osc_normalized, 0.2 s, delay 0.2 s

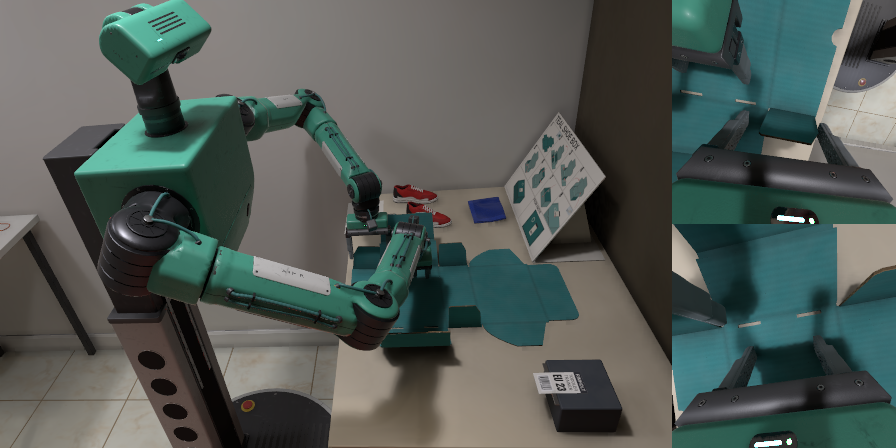R 489 252 18, -1 42 -91, 100 2 0, 80. L 378 301 60, -1 -7 -100, -100 -3 1, 95. Base. Camera 497 -858 940, -15 82 -55, 99 9 -12

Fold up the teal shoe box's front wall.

[0.000, 0.000, 0.000, 0.000, 0.000, 0.000, -0.45, 0.053, 0.000, 0.066, 0.008, 0.002, -0.001, -0.48, 0.000, 0.000, 0.000]
